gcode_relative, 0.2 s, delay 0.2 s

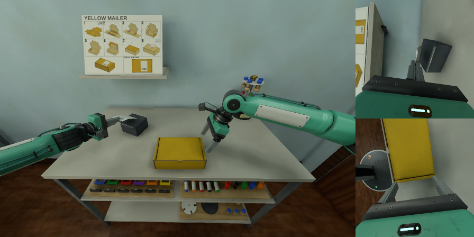R 521 -126 910, 0 34 -94, 100 1 0, 96. L 638 313 942, 88 -42 -22, -20 9 -97, 0. Base. Head 0 35. Camera 142 1 1298, 82 0 -58, 0 -100 0

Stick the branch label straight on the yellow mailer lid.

T1 G91 G1 X-0.7 Y0.2 Z0.5
T2 G91 G1 X-33.7 Y16.3 Z9.3 A0.0 B-0.4 C0.0 S0.0
